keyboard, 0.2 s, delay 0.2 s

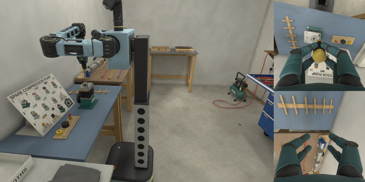R -429 342 1501, -35 93 14, -94 -34 -8, 46, tips 18 -31 131, 19 31 131, -19 31 131, -19 -31 131. L -383 287 1139, 0 100 0, 4 0 -100, 5, tips 19 10 130, 19 -11 131, -19 -11 130, -19 11 131. Base. Camera 667, 0 42 91, 100 0 0

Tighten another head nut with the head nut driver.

L> x5 thumb 0 1 1 index 0 -2 1 middle 0 -2 1 ring 0 2 1
